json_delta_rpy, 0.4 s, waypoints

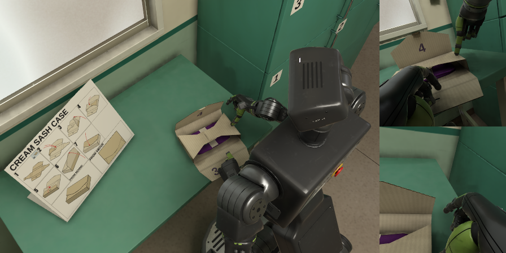R 391 -172 858, 33 33 -88, 81 -58 9, 58, tips 15 -3 124, 15 96 126, 6 44 75, -10 40 66, -21 39 59. L 232 -29 803, 31 -50 -81, -87 18 -45, 40, tips 15 -9 116, 15 -84 116, 6 -44 74, -9 -40 66, -21 -39 59. Base. Camera -113 535 2028, 41 -38 -83, -69 -72 0

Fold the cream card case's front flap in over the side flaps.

{"right": {"position": {"x": 0.2, "y": 0.5, "z": -1.9}, "rotation": {"roll": -0.2, "pitch": -0.1, "yaw": 0.0}, "thumb": {"thumb_x": -1.2, "thumb_y": -0.1, "thumb_z": -0.1}, "index": {"index_x": 0.1, "index_y": -0.7, "index_z": 0.0}, "middle": {"middle_x": 0.0, "middle_y": -0.4, "middle_z": -0.5}, "ring": {"ring_x": -0.1, "ring_y": 0.0, "ring_z": 0.1}, "little": {"little_x": 0.4, "little_y": 0.1, "little_z": -0.2}}, "left": {"position": {"x": 23.3, "y": 11.4, "z": 2.8}, "rotation": {"roll": 0.0, "pitch": 0.0, "yaw": -0.5}, "grip": 0.41, "thumb": {"thumb_x": 0.1, "thumb_y": -0.2, "thumb_z": 0.0}, "index": {"index_x": 0.0, "index_y": -0.1, "index_z": 0.0}, "middle": {"middle_x": 0.0, "middle_y": 0.3, "middle_z": -0.2}, "ring": {"ring_x": 0.0, "ring_y": -0.4, "ring_z": -0.6}, "little": {"little_x": 0.2, "little_y": 0.0, "little_z": 0.0}}, "base": {"forward": 0.1, "left": 0.1, "turn_left": 0.0}}
